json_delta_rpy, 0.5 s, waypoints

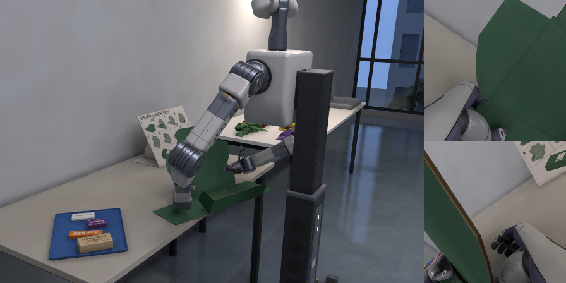R 385 -97 834, 2 98 -21, 100 -2 1, 45, tips 14 18 124, 21 78 126, 4 78 125, -13 79 122, -27 80 109. L 394 61 833, -4 -98 -20, -100 4 0, 5, tips 16 -26 123, 21 -48 125, 4 -45 125, -13 -44 120, -28 -89 109. Base. Camera -541 1512 1509, 48 -84 -26, -86 -50 3

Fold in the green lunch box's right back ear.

{"right": {"position": {"x": 3.9, "y": -44.2, "z": -1.2}, "rotation": {"roll": 0.0, "pitch": 0.2, "yaw": -0.3}, "grip": 0.53, "thumb": {"thumb_x": 1.9, "thumb_y": -6.8, "thumb_z": 0.1}, "index": {"index_x": 0.0, "index_y": 0.2, "index_z": 0.0}, "middle": {"middle_x": 0.0, "middle_y": 0.0, "middle_z": 0.5}, "ring": {"ring_x": 0.0, "ring_y": -0.2, "ring_z": 0.0}, "little": {"little_x": 0.1, "little_y": 0.0, "little_z": 0.0}}, "left": {"position": {"x": 2.1, "y": -0.2, "z": -3.1}, "rotation": {"roll": 0.4, "pitch": 0.0, "yaw": 1.5}, "grip": 0.00, "thumb": {"thumb_x": -7.8, "thumb_y": -33.2, "thumb_z": -13.9}, "index": {"index_x": -2.8, "index_y": 18.5, "index_z": -9.6}, "middle": {"middle_x": 1.7, "middle_y": 8.9, "middle_z": -5.8}, "ring": {"ring_x": 2.3, "ring_y": 6.0, "ring_z": -3.1}, "little": {"little_x": 0.5, "little_y": -0.1, "little_z": 0.0}}}
